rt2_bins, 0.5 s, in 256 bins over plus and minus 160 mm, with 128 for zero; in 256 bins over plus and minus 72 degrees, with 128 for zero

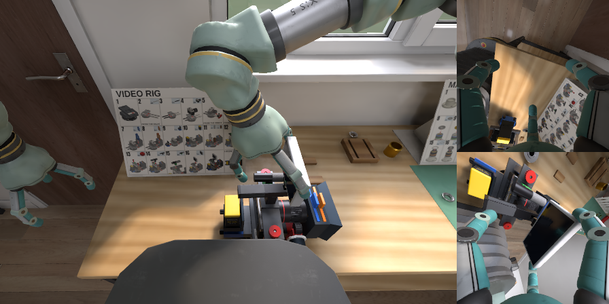R 354 -96 292, -1 -44 -90, 0 -90 44, 134, tips 0 -72 147, 66 38 146, -67 38 146. L 358 399 190, 1 0 -100, 65 76 0, 119, tips 0 67 146, 58 -34 147, -58 -34 147. Base. Head -1 49. Camera 103 2 629, 66 -1 -76, -1 -100 0

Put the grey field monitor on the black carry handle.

0 127 127 120 128 127 131 42 128 128 128 128 128 128 128 128 128 128 128 128 128 128 128 42 128 128 128 128 128 128 128 128 128 128 128 128 128 128
